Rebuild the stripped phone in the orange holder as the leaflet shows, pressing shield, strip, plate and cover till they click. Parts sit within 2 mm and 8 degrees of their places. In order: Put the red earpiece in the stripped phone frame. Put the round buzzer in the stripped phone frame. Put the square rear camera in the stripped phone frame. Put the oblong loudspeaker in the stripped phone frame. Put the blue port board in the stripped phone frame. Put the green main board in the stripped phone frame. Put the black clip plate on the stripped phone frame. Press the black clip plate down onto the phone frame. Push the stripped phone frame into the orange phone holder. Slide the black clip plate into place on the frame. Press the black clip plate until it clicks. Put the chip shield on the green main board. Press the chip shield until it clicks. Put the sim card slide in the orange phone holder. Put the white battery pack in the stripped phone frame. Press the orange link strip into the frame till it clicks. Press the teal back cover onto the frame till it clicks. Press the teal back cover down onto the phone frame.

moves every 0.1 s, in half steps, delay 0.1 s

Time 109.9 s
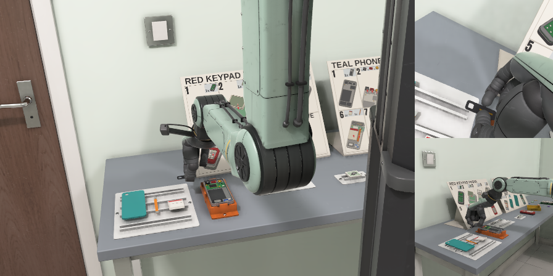C522 R481629499481598500492499600001t523542629i525571630m508552584r487550574e520566387

R561502501502500496500
R550502500502500496500
R537504501
R520508501
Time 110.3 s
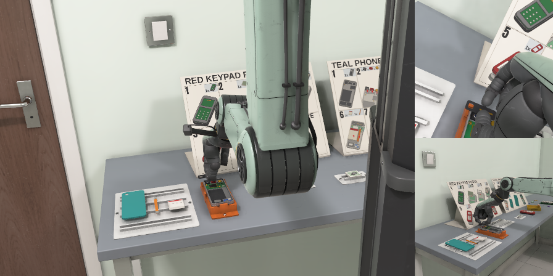C522 R494629500484599501492497600001t523542629i525571630m508552584r487550574e520566384

R508510500
R503508500
hold
hold
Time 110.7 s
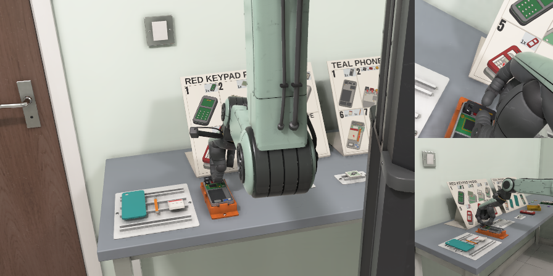C522 R497631500484599501493498600001t523542629i525571630m508552584r487550574e520566384

hold
R497506500496502493500
R497512500492506488500
R499510501495504491500
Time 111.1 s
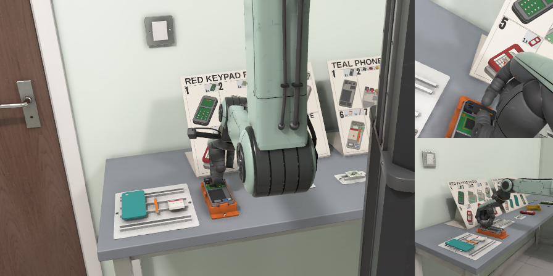C522 R497632500489599499495501600001t523542629i525571630m508552584r487550574e520566386

R500504500
hold
Ri500498500
hold
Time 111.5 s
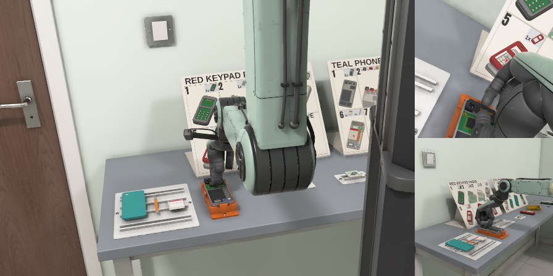C522 R497633500490599498495501600000t523542629i525570630m508552584r487550574e520566386

hold
R500498500t500502499
hold
R500498500496494501500
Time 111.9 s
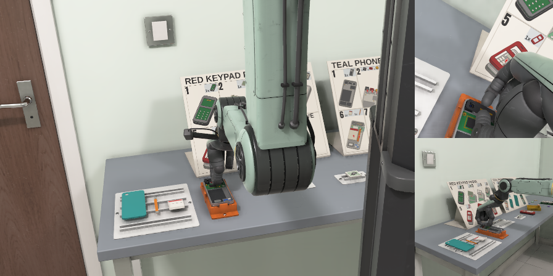C522 R497633500490599498495501600000t523542629i525570631m508552584r487550574e520566386

R500500500491490503500
R499502501493494501500
hold
R500502500
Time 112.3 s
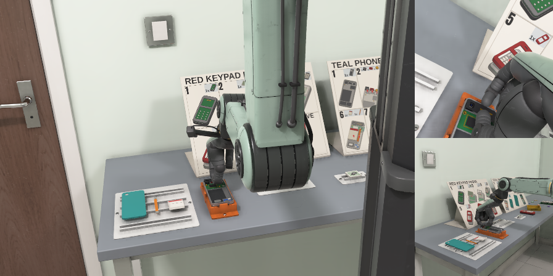C522 R497633499489599493490506599000t523542629i525570631m508552584r487550574e519566388

hold
hold
hold
hold
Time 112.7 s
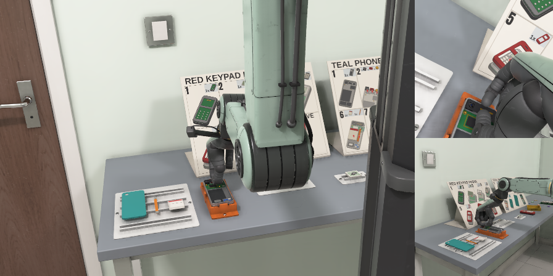C522 R497633499489599493490506599000t523542629i525569630m508552584r487550574e519566389

Rt500501500i500499500
Rt500499500i500501500
hold
Rt500498500i500502500
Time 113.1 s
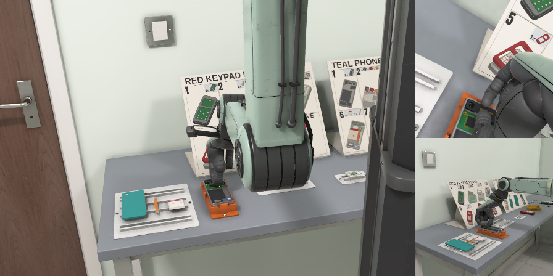C522 R497633499489599493490506599000t523542629i525569630m508552584r487550574e519566389

Rt500498500i500502500
Rt500496500i499504500
Rt500496500i499507500m500500502r500500502
Ri499507500m500500504r500499503
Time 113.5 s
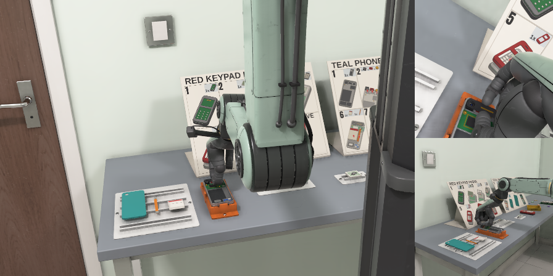C522 R497633499489599493490506599004t522539629i524572630m508552584r487550574e519566389

Rm500500504r500499504
R500498500i500501500m500500503r500499503
R500490500i500498500m500500502r500500502
R500484500
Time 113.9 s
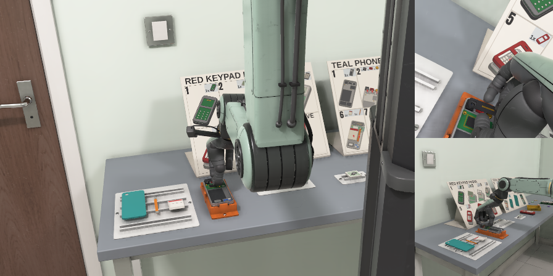C522 R497632499489599493490506599009t522537629i524578630m508552589r487548579e520566388

R500488500r500500501
hold
hold
hold
R500484500
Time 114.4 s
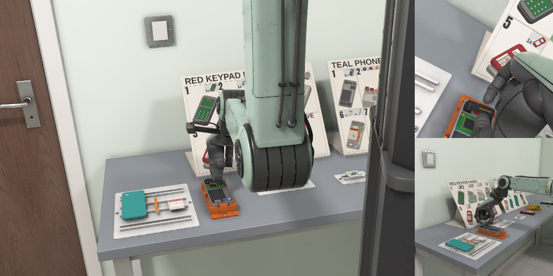C522 R497631499489599493491506599008t522537629i524576630m508552589r487548580e519566388

R500468500
R499464499
R499468499
R500480500
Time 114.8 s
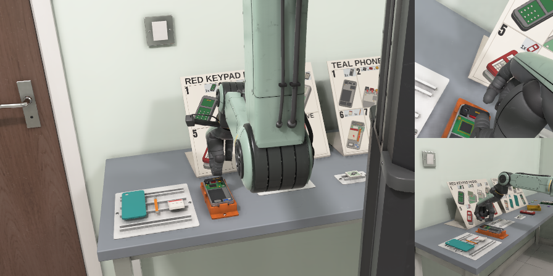C522 R497624499489599494491505599008t522537629i524576630m508552589r487548580e520566388

hold
hold
hold
Ri500500501
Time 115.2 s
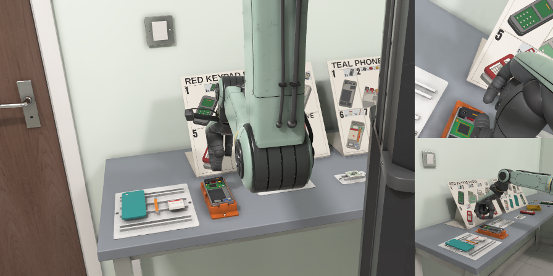C522 R497623499489599493491506599008t522537629i524576630m508552589r487548580e520566388

Rt515505503i499508505m500500506r500500502
Rt541526499i496544511m498514538r500499519
Rt554547486i505575499m496565560r496530556
Rt542562469i508574486m498617534r492592555
Rt510563460i511546480m500615492r492617520
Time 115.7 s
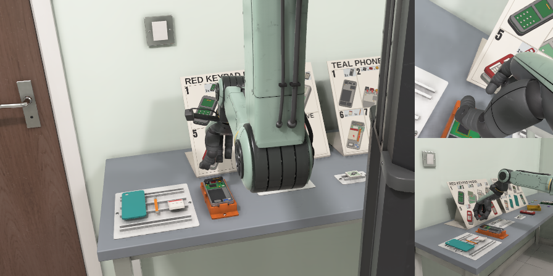C522 R497623499489599493491506599016t562559629i521620642m506567631r486549605e520566388

Rt493544469i508518487r495590484
Rt485524483i505509492m501513490r499537479
Rt492504500i498493507m500491507r500510491
Rt496484511i490456528m499443525r501478513
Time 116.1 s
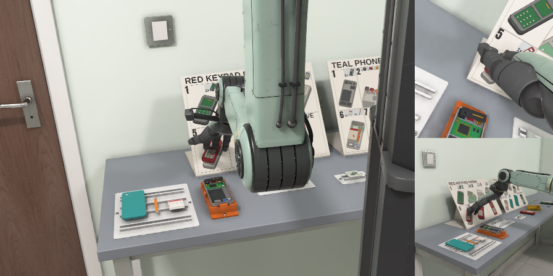C522 R497623499489599493491506599032t574622588i534667621m506679626r478666624e520566388

Rt490466517i488416533m500395500r504416516
Rt476451511i494406517m502395461r508386476
Rt463449497i499436502m503435444r508412445
Rt472464492i501473496r505465445
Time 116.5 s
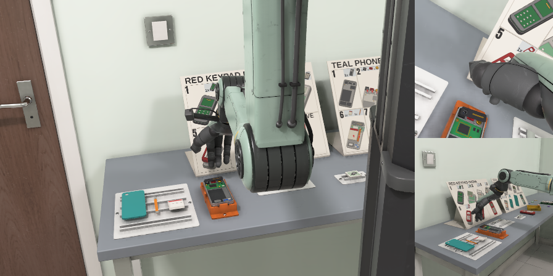C522 R497623499489599493491506599000t558592605i521590654m506573631r482584637e520566388

Rt483479496i501492498r501495474
Rt490493496i500498500m500499493r500500491
Rt496497498
R501500501506498500500i500497499
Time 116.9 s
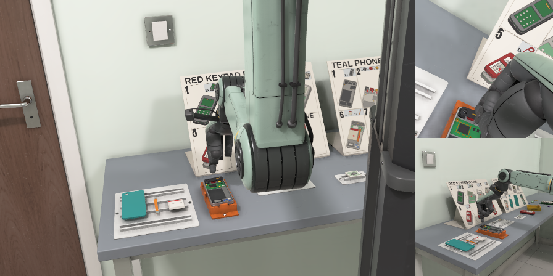C522 R497623499489599493490506599000t529554598i523561650m508553592r487548581e520566388

R501502501513498502500t499499499i501497499
R500504500517498503500t499500499
R501506499521498502500
R501510499527498502500
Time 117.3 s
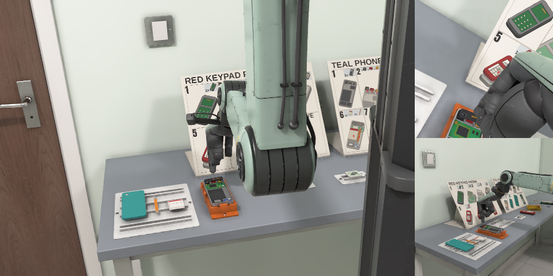C522 R497623500488599501489498599000t528553597i524557649m507553590r487548580e520566384

R500512497531498504500
R502510496531498504500
R500510494530498505500
R500510494524498505500
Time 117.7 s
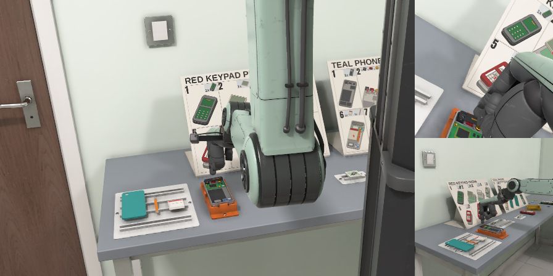C522 R497625501486597522487477596000t527553597i524557649m507553590r487548580e521565375

R502510496520498504500
R501510499513498502500
R501512499507500502500
R500510500
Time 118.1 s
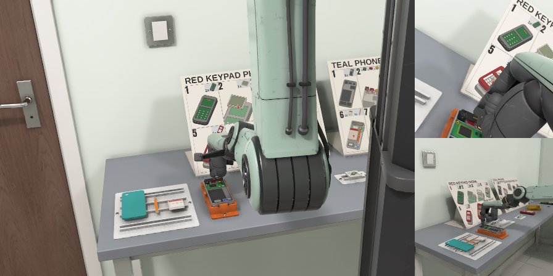C522 R497627500483592536487462591000t527553597i524557649m507553590r487548580e521564370

R500510500
hold
R500502497500502500500i499501500
hold
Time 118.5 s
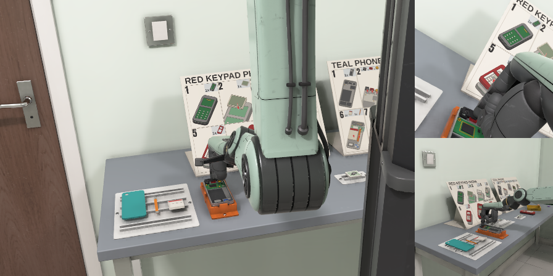C522 R497628500483591537487461591000t527553596i524557649m507553590r487548580e521564370

R497502497500504500500i499501500
R499502496i499502501
R499502496500502500500
R500502497499502499500
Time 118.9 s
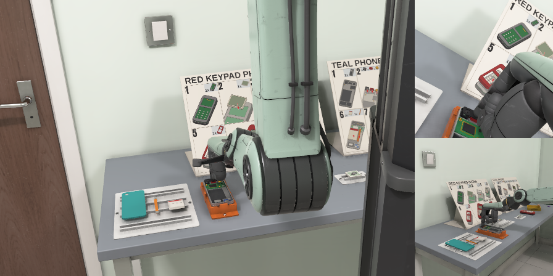C522 R497629500484591537489461591000t527553597i523558649m507553590r487548580e521564370

R500502497499504499500
R500502497i500499500
R499502496500502500500
R497502497500502500500i500498499
